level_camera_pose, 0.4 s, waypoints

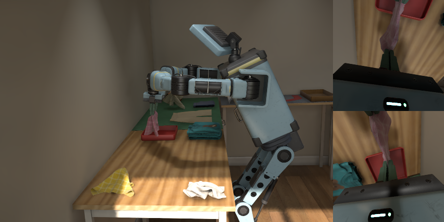R -98 434 2000, -16 99 -6, -98 -15 14, 3. L -111 435 1885, -12 99 9, 98 13 -14, 2. Base. Camera 1430, -1 22 98, 100 6 0
R476609750484599494402485514003 L472609721488599509598513486002 B500500500

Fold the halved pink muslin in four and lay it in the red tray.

R476609750484599494402485514000 L472609721488599508598514486002 B500490500
